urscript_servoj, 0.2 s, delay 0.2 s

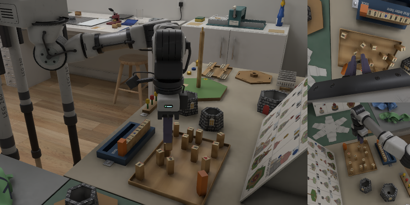R joints -34 99 81 98 81 98 89, 735 -141 110, 1 0 -100, -43 90 0, 15. Torso joints 518. Camera 987 -705 495, -41 80 -43, 89 46 0
servoj([-0.5889, 1.7216, 1.4100, 1.7116, 1.4069, 1.7044, 1.5497])
rq_move(221)
set_torso([0.518])

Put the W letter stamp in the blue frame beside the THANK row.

servoj([-0.8381, 1.7479, 1.3626, 2.0370, 1.3177, 1.6766, 0.9453])
rq_move(255)
